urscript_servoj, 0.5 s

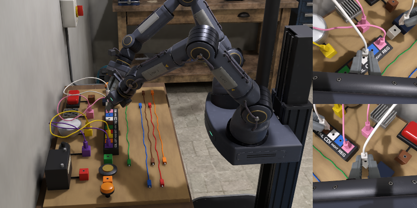R joints -11 33 -19 98 45 29 -88, 582 -151 107, 46 45 -77, 70 -71 0, 12. L joints -10 41 9 96 -14 16 -22, 581 -5 107, 45 -45 -77, -71 -71 0, 12. Torso joints 505. Camera 539 1444 913, -9 -87 -48, -100 10 0
servoj([-0.1925, 0.5774, -0.3283, 1.7159, 0.7855, 0.5109, -1.5373]) # right
rq_move(228) # right
servoj([-0.1821, 0.7072, 0.1506, 1.6705, -0.2412, 0.2744, -0.3882]) # left
rq_move(228) # left
set_torso([0.505])

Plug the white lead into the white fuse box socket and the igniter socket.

servoj([-0.1497, 0.6007, -0.2888, 1.7277, 0.8162, 0.4785, -1.5911]) # right
rq_move(255) # right
servoj([-0.1684, 0.7360, 0.1495, 1.6818, -0.2472, 0.2352, -0.3963]) # left
rq_move(255) # left
